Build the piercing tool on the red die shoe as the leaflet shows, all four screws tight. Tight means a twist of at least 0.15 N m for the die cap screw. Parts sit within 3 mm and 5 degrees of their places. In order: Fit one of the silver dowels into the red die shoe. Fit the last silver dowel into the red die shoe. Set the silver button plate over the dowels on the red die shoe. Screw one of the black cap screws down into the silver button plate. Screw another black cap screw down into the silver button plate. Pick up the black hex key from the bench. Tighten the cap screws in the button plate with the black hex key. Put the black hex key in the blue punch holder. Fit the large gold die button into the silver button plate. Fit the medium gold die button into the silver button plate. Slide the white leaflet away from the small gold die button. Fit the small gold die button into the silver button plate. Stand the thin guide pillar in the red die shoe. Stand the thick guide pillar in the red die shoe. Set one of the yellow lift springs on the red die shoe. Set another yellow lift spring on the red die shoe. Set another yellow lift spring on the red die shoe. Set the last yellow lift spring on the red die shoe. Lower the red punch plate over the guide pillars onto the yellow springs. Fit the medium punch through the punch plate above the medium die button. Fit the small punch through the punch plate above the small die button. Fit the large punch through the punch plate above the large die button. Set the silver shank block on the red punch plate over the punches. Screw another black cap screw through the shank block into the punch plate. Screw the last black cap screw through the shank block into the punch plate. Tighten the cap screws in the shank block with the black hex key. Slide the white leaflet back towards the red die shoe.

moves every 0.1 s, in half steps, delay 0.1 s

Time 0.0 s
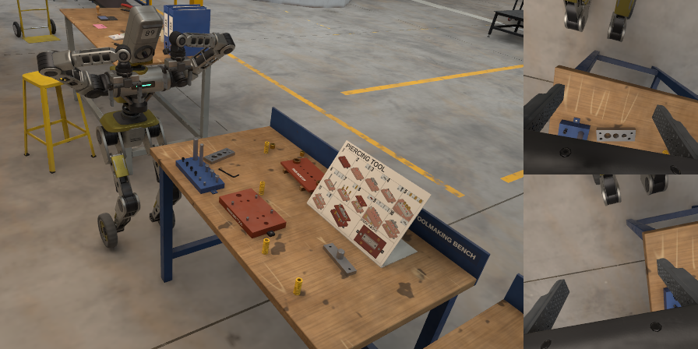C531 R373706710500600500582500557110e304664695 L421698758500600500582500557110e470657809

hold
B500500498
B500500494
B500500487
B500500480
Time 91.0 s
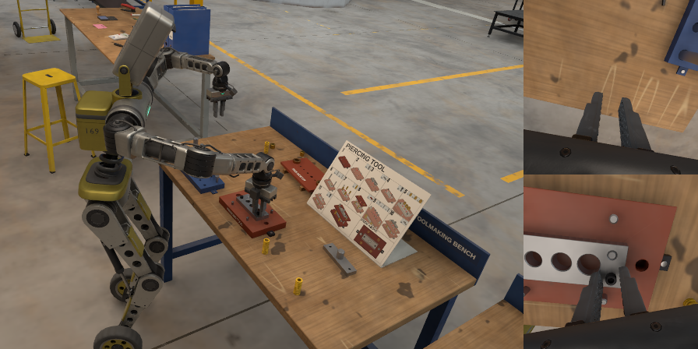C531 R522752593501600500586499448022e471674546 L472718729500600500418500443022e407667761

R500502500500388500500
R498502500500388500500
R500500500500390500500
R500498500500390502500e502500502
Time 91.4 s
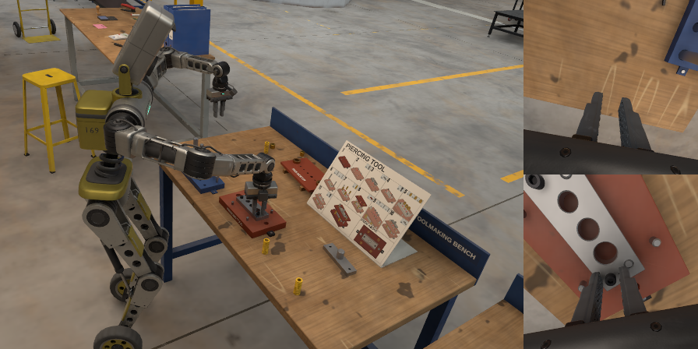C531 R522752593500600501595499531022e471675545 L472718729500600500418500443022e407667761

R500500500500388502500
R500500500500388500500
R500500500500392500500
R500500500500410500500
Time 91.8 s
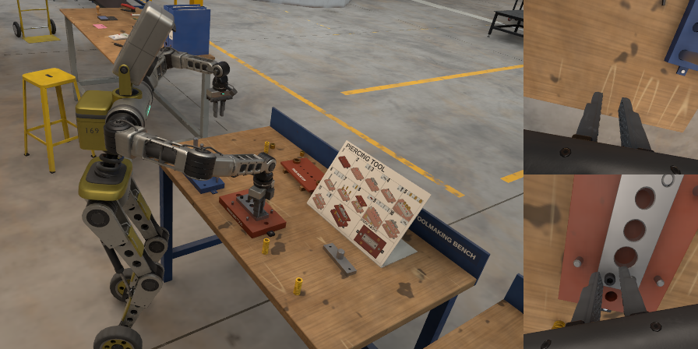C531 R522752593499600501539500592022e471676546 L472718729500600500418500443022e407667761

R500500500500436500478
R498500500500488500500
R500500500500542500500e500492500
R500500502500580500500
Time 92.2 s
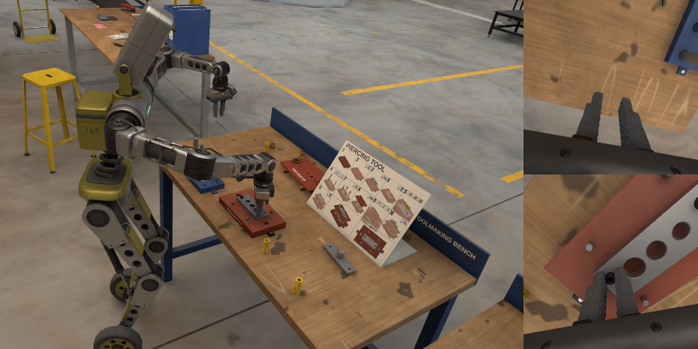C531 R522752593499600500497500600012e471677546 L472718729500600500418500443022e407667761

R500500502500602500500
R500500502502610500500
R500500502500612500500
R500500502500612500500e502492500
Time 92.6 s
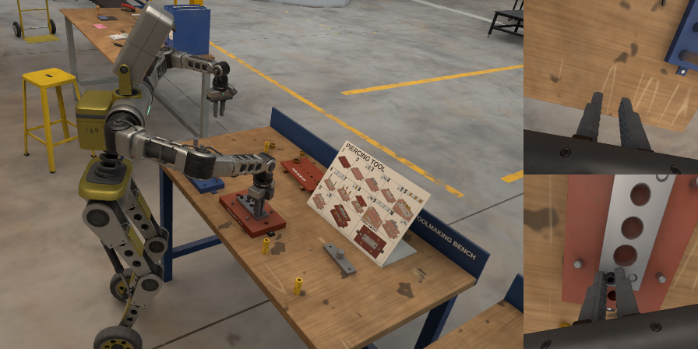C531 R522752593499600501563500578012e471676545 L472718729500600500418500443022e407667761

R500500502500612498500
R500500502500612498500
R502500502500612500500
R502500502502612500500
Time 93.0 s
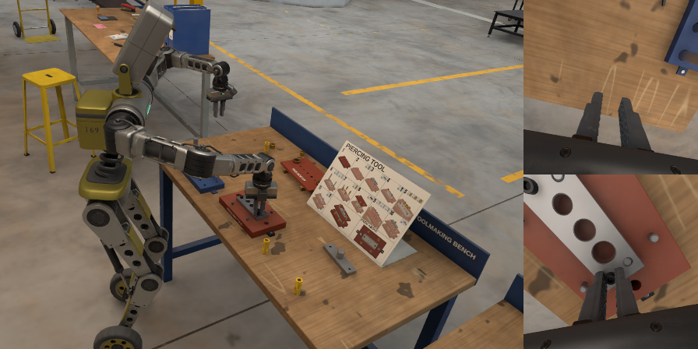C531 R522752593501600501600499503012e471675545 L472718729500600500418500443022e407667761

R502500502500610498500e500492502
R502500502500610498500
R502500502500612498500
R502500502500612498500
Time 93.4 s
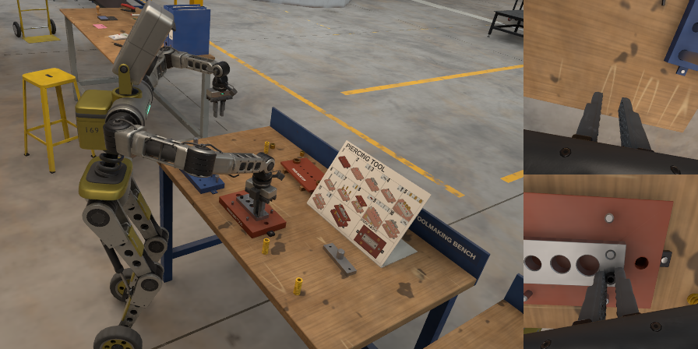C531 R522752593501600500568499427012e471674546 L472718729500600500418500443022e407667761

R502500500500612498500e503492507
R500500500500612498500
R500500500500612500500
R500500500500612500500
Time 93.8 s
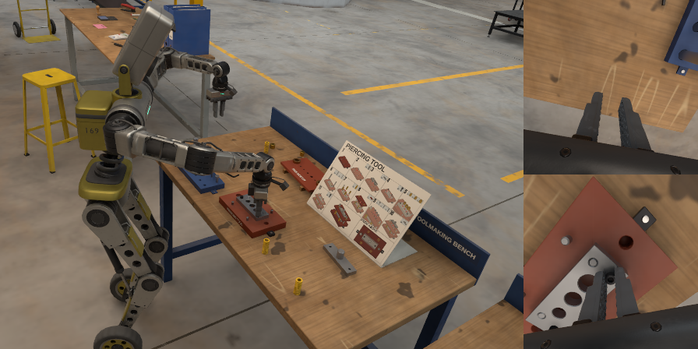C531 R522752593501600499489499401012e471672547 L472718729500600500418500443022e407667761

R500500500500612500500
R500500500500612500500e503488509
R500500500500612500500
R500500500500612500500
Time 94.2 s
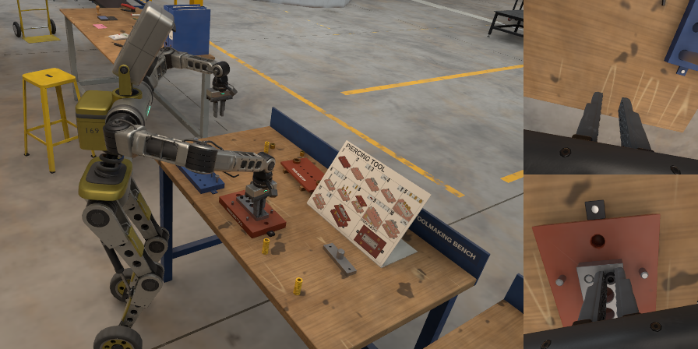C531 R522752593500600498418499443012e472671548 L472718729500600500418500443022e407667761

R500500500498608500500
R500500500498590500500
R500500500500566500500
R500500502500536500500
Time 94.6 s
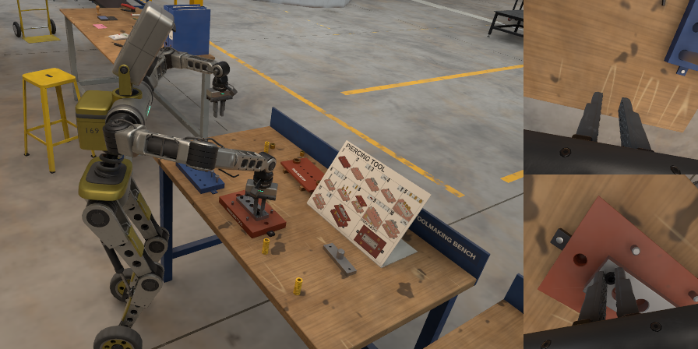C531 R522752593499600498402499518012e472670549 L472718729500600500418500443022e407667761

R500500500500512500500
hold
hold
R500500500500474500510
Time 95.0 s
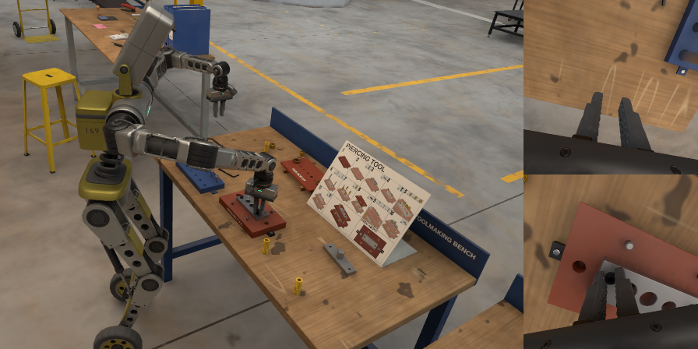C531 R522752593498600498406499534012e472670549 L472718729500600500418500443022e407667761

R500500500500444500509
R500500500500418500500
R500500500500398500500
R500502500500390500500
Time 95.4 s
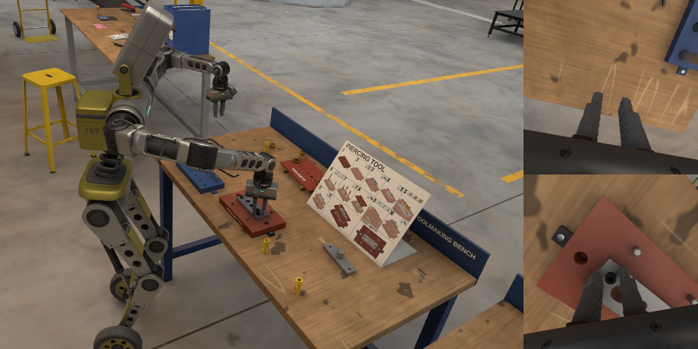C531 R522752593499600498400499496021e472671549 L472718729500600500418500443022e407667761

R500502500500388500500
R500500500500388500500e499502496
R500500500500390502500
R500500500500390502500
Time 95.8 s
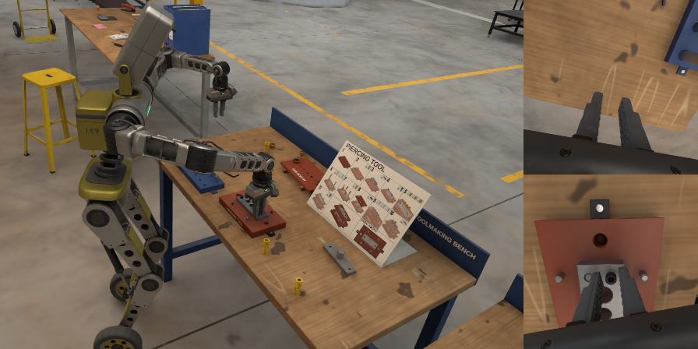C531 R522752593501600498437499422021e472672548 L472718729500600500418500443022e407667761

R500500500500388500500
R502500500500388500500
R500500500500388500500e500502498
R500500500500388500500
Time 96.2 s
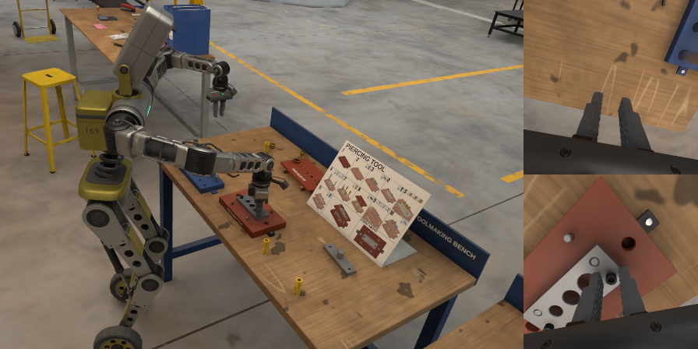C531 R522752593502600499517499401021e471673547 L472718729500600500418500443022e407667761

R500500500500388500500
R500500500500388502500
R500500500500388502500
R500500502500388500500
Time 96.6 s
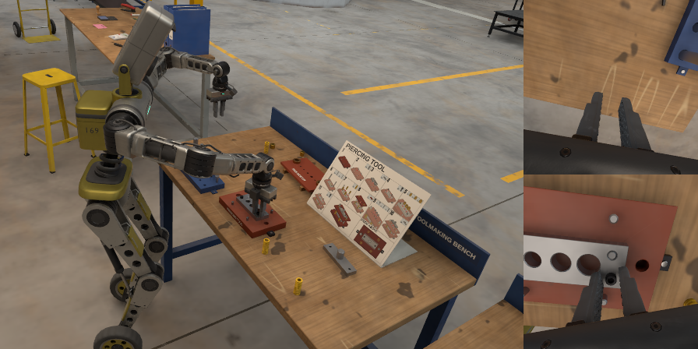C531 R522752593501600500586499448021e471674546 L472718729500600500418500443022e407667761

R500500500500388500500e500502498
R500500500500388500500
R500500500500390502500
R498500500500390502500
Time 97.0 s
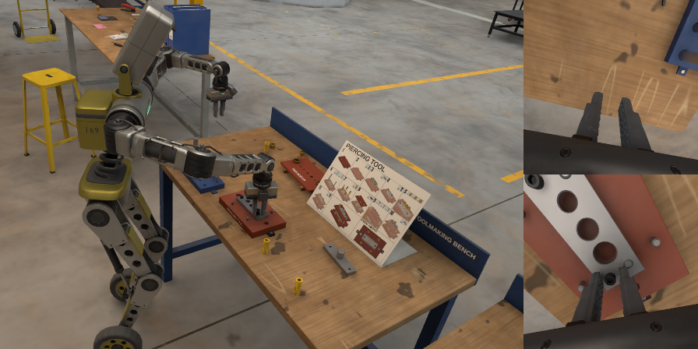C531 R522752593501600501595499531021e471675545 L472718729500600500418500443022e407667761

R500500502500388500500
R500500500500388500500e502498502
R500500500500392502500
R500500500500410502500
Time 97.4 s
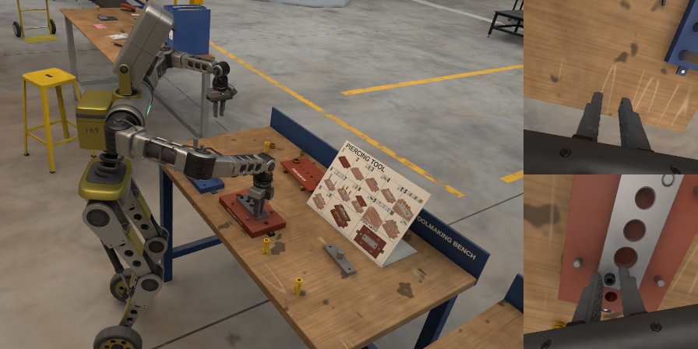C531 R522752593499600501539500592021e471676546 L472718729500600500418500443022e407667761

R498500500500436500479
R500500500500488500500
R500500502502542500500
R500500502500580498500
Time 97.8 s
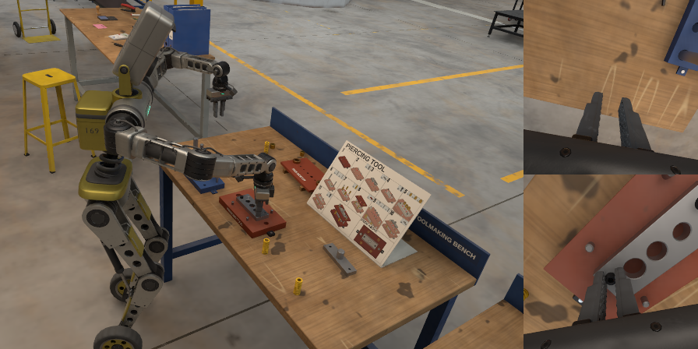C531 R521752593498600500497500600012e471677546 L472718729500600500418500443022e407667761

R500500502500602500500
R500500502502610500500e500492498
R500500502500612498500
R502500502500612498500
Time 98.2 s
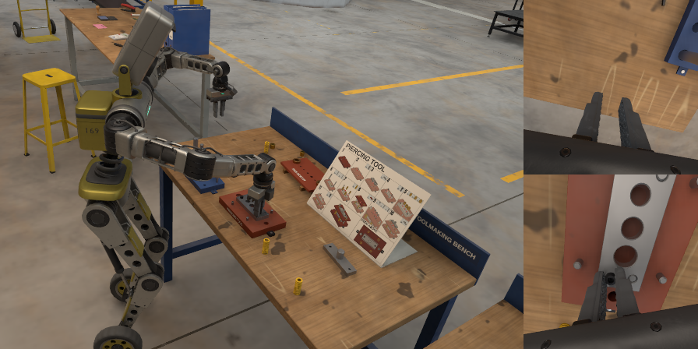C531 R521752593499600501563500577012e471676546 L472718729500600500418500443022e407667761

R502500502502612500500
R502500502502612500500
R502500502500610498500
R502500500500610498500e500488502
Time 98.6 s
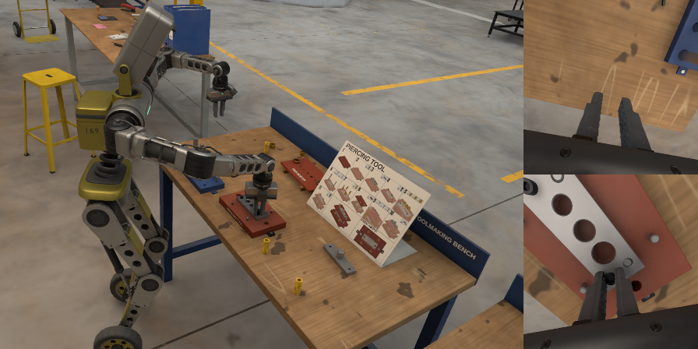C531 R522752593500600501600500502012e471675545 L472718729500600500418500443022e407667761

R500500500500612498500
R500500500500612498500
R500500500500612500500
R500500500500612500500
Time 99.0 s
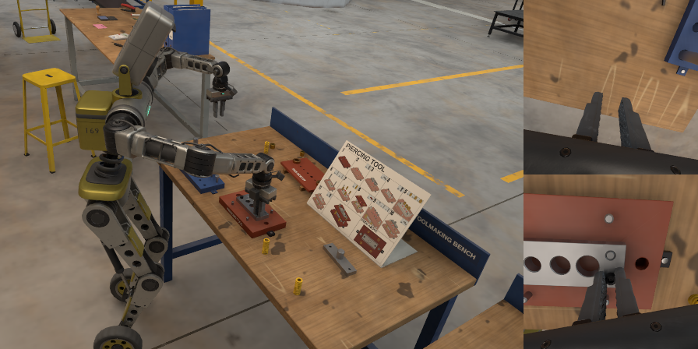C531 R522752593502600500568499426012e471674546 L472718729500600500418500443022e407667761

R500500500500612500500
R500500500500612500500
R500500500498612500500e501490506
R500500500498612500500
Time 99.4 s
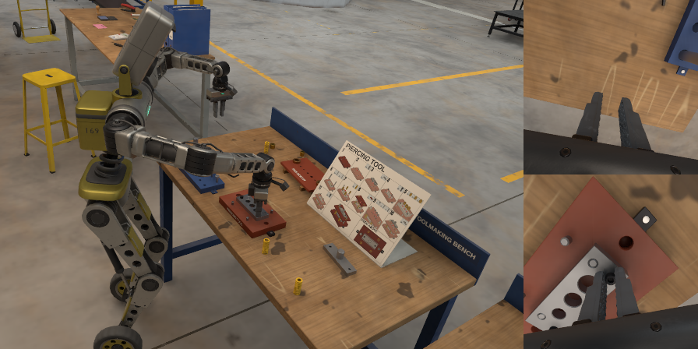C531 R522752593501600499489499401012e471673546 L472718729500600500418500443022e407667761

R500500500498612500500
R500500500498612500500
R500500500498612500500
R500502502498612500500e503492509
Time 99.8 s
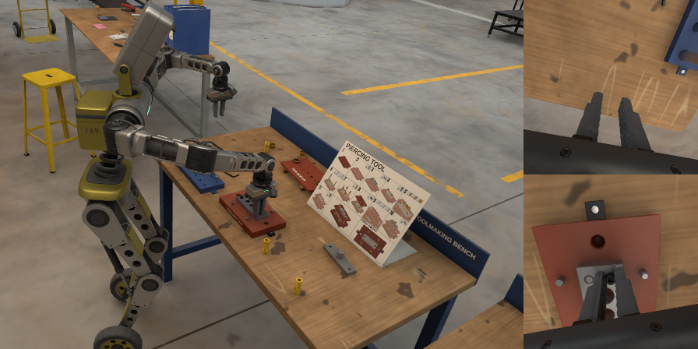C531 R522752593500600498418499443012e472672548 L472718729500600500418500443022e407667761

R500502502500608500500
R500502502500590500500
R500502502500568500500
R500502502500538500500
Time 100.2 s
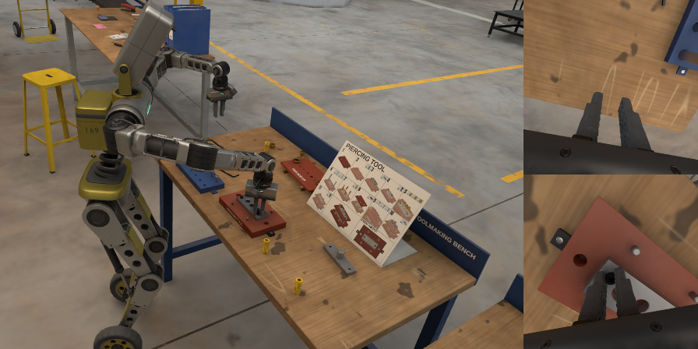C531 R522752593499600498402499518012e472671549 L472718729500600500418500443022e407667761

hold
hold
R500502502500474500510
R500502502500444500509
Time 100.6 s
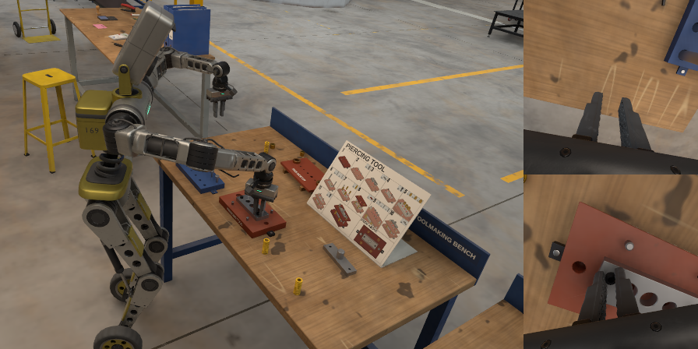C531 R522752593499600498406499535012e472671549 L472718729500600500418500443022e407667761

R500502500500416500500
R500502500500396500500e498498498
R500502500500388502500
R500502502500388502500
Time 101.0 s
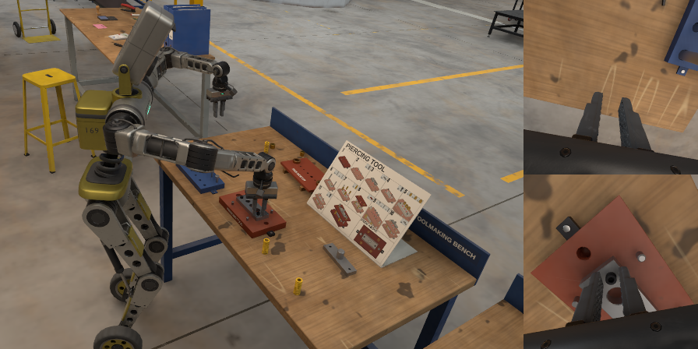C531 R522752593500600498403500476021e472671548 L472718729500600500418500443022e407667761

R500502500500388500500
R500502500500388500500
R498502500500388502500
R498502500500388502500
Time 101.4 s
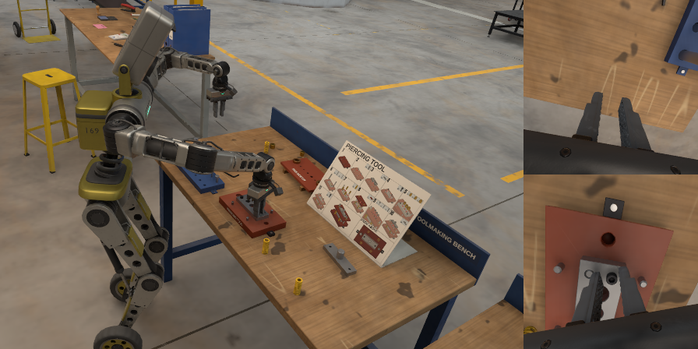C531 R522752593501600498454499411021e472672547 L472718729500600500418500443022e407667761

R500502500500388500500
R500502500500388500500e498498498
R498502498498388502500
R498502498498388502500
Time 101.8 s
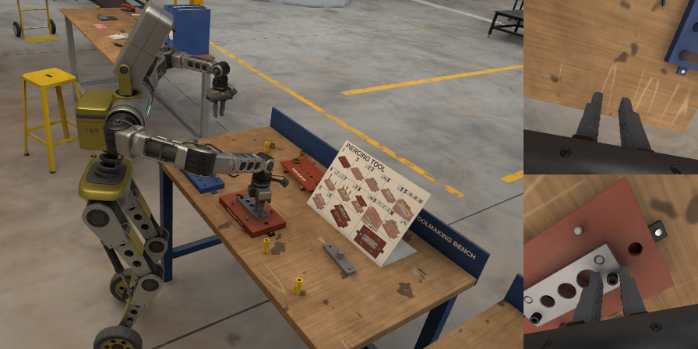C531 R522752593502600500537499407021e471673546 L472718729500600500418500443022e407667761

R500502500500388500500
R500502498500388500500 L500500500
R498502498500388500500
R500502498500388500500
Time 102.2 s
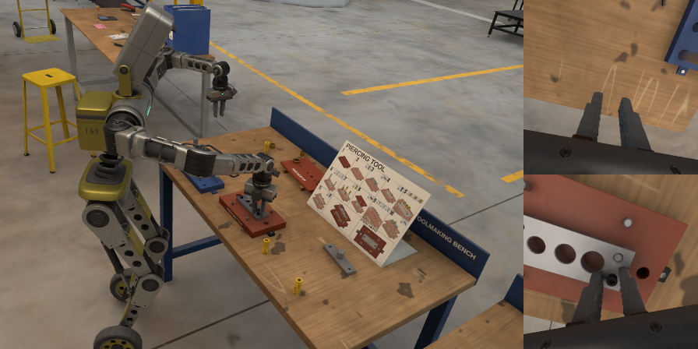C531 R522752594501600501595499468021e471675546 L472718729500600500418500443022e407667761

R500502498500388500500
R502502498500388500500e502500502
R502502498498388500500
R502502498498388500500
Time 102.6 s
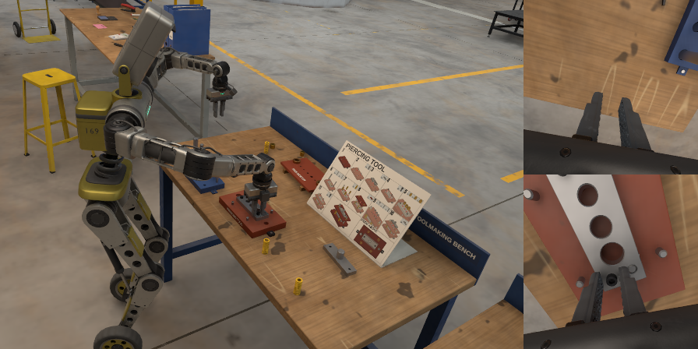C531 R521752593499600502586500550021e471676545 L472718729500600500418500443022e407667761

R502500500500388500500
R502500500502390500500
R500500500500408500500
R500502500500438500479
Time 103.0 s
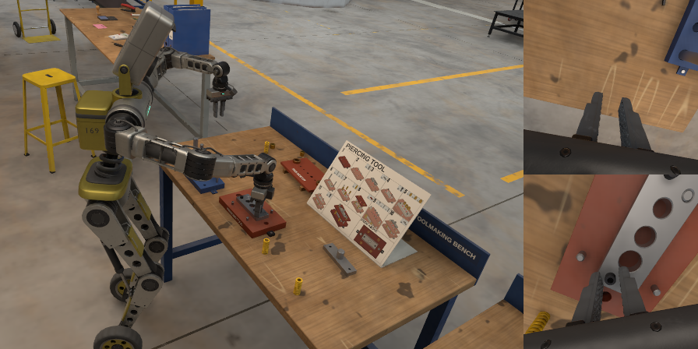C531 R521752593498600501519500598021e471677546 L472718729500600500418500443022e407667761

R500502502500490500500
R500502502500540500500e502492502
R500502502500578498500
R502502502500602498500
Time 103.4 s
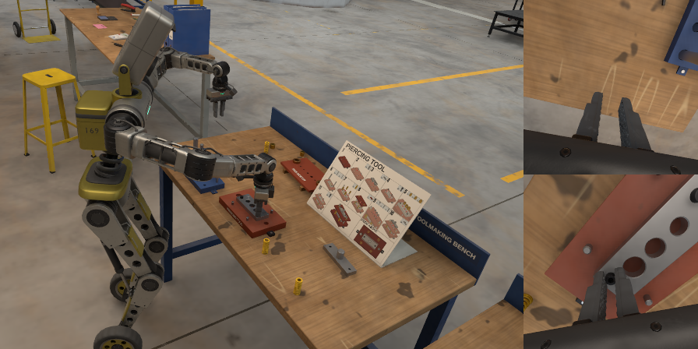C531 R521752593498600500508500600012e471676546 L472718729500600500418500443022e407667761

R502502502500612500500
R502502502500614500500
R502502502500612498500
R502502502500612498500
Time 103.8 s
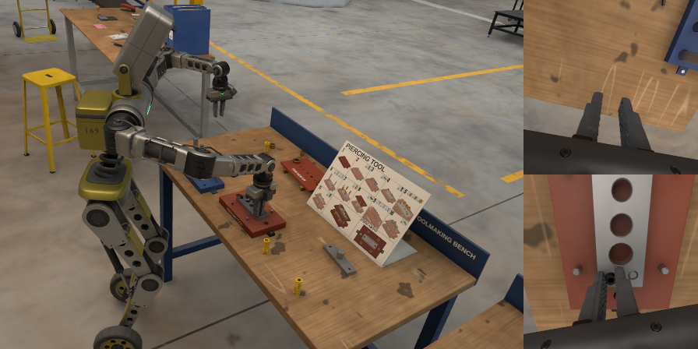C531 R521752593499600501578500563012e471676546 L472718729500600500418500443022e407667761

R502502502502614498500e500492498
R502502502502614498500
R502502502500612498500
R502502500500612498500
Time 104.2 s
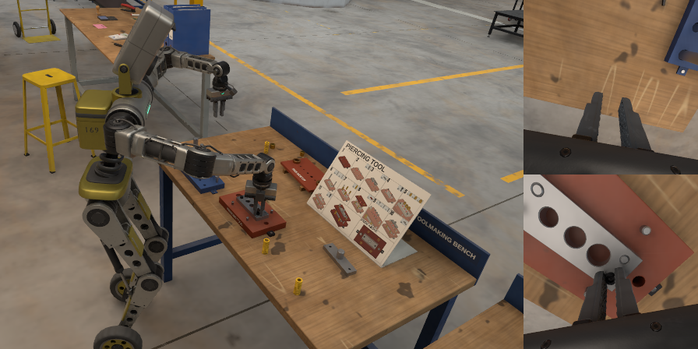C531 R522752593501600501598500482012e471675546 L472718729500600500418500443022e407667761

R500502500500612498500
R500502500500612498500e501492504
R500502500500612498500
R500502500500612498500
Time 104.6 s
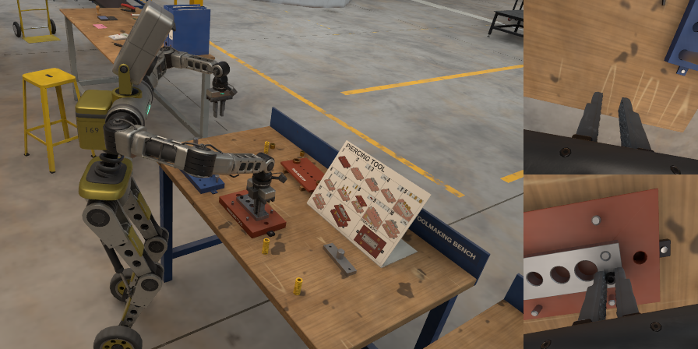C531 R522752593501600499551499414012e471674546 L472718729500600500418500443022e407667761

R500502500500612500500
R500502500500612500500
R500502500500612500500e505494509
R500502500500612500500
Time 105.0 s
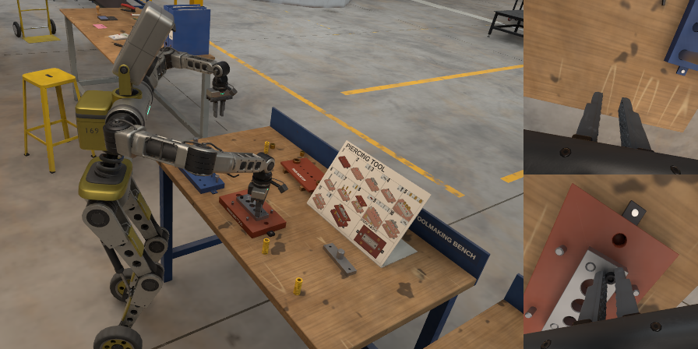C531 R522752593501600499468499405012e471673547 L472718729500600500418500443022e407667761

R500504500498612498500
R500504500498612500500
R500504500500612500500
R500504500500608500500e501490506
